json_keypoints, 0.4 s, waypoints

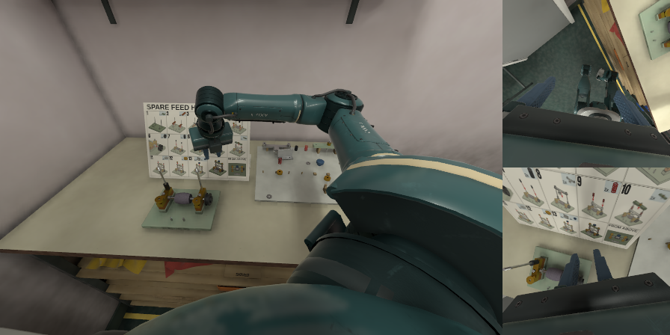R 515 -266 1008, 40 -13 -91, -32 -95 -1, 27. L 305 177 1165, 0 0 -100, 0 -100 0, 110. Base. Head -42 40. Camera 92 -57 1331, 57 -51 -64, -67 -74 0
{"right": {"points": [467.0, -251.1, 1117.4, 522.5, -243.8, 1008.7, 507.2, -288.7, 1008.2]}, "left": {"points": [305.0, 177.7, 1284.5, 305.2, 112.4, 1164.7, 304.9, 242.4, 1164.3]}, "base": [0.0, 0.0, 0.000], "head": [-0.735, 0.697]}

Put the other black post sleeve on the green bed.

{"right": {"points": [451.6, -388.2, 1117.5, 507.0, -385.9, 1008.5, 488.2, -429.4, 1008.3]}, "left": {"points": [304.9, 177.5, 1284.5, 305.2, 112.3, 1164.6, 304.9, 242.3, 1164.4]}, "base": [-0.1, -0.1, 0.000], "head": [-0.732, 0.698]}
